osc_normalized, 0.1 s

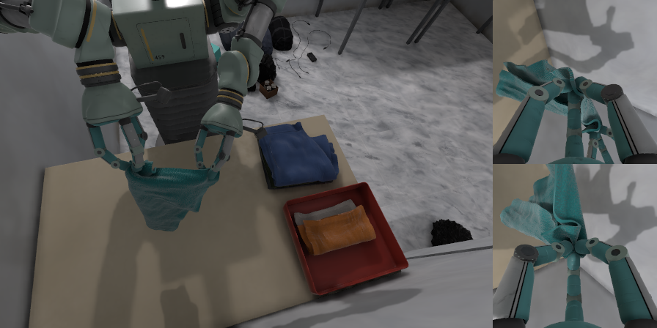R 642 -105 472, 64 -1 -76, 68 -45 58, 4, tips 0 -12 144, 9 3 144, -8 2 143. L 659 35 401, 78 -47 -42, 62 44 65, 1, tips 0 8 148, 5 -7 147, -8 -6 148. Base. Camera 890 29 897, -41 16 -90, 27 96 5

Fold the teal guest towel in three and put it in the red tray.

[0.022, 0.001, -0.006, -0.026, -0.030, 0.029, 0.79, 0.000, 0.000, 0.000, 0.000, 0.000, 0.000, 0.007, -0.005, -0.002, 0.021, 0.017, 0.033, 0.045, -0.016, 0.015, 0.45, 0.000, 0.000, 0.000, 0.000, 0.000, 0.000, 0.000, 0.000, 0.000, 0.000, 0.000, 0.000]
